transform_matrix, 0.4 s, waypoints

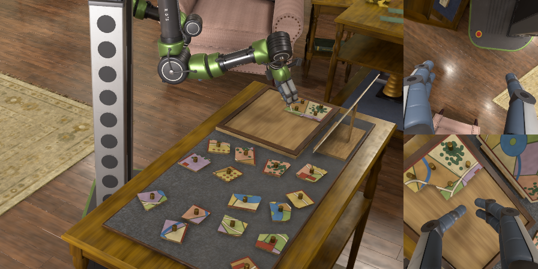R 508 -201 892, 40 1 -92, 37 -91 15, 16, tips 0 -17 145, 12 16 147, -12 16 147. L 128 220 739, 16 0 -99, -99 0 -16, 126, tips 0 75 145, 12 -74 147, -12 -74 147. Base. Camera 217 -2001 1826, 0 85 -52, 100 3 6
right matrix: 0.837 0.375 0.398 0.508 0.404 -0.915 0.011 -0.201 0.368 0.152 -0.917 0.892; gripper: 0.016; thumb: 0.000 -0.017 0.145; index: 0.012 0.016 0.147; middle: -0.012 0.016 0.147
left matrix: -0.001 -0.987 0.161 0.128 -1.000 0.001 -0.001 0.220 0.001 -0.161 -0.987 0.739; gripper: 0.126; thumb: 0.000 0.075 0.145; index: 0.012 -0.074 0.147; middle: -0.012 -0.074 0.147
base: 0.000 0.000 0.000

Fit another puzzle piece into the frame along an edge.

right matrix: 0.535 0.530 0.658 0.471 0.775 -0.618 -0.132 -0.293 0.337 0.581 -0.741 0.902; gripper: 0.017; thumb: 0.000 -0.017 0.146
left matrix: -0.001 -0.984 0.176 0.128 -1.000 0.001 0.000 0.220 0.000 -0.176 -0.984 0.739
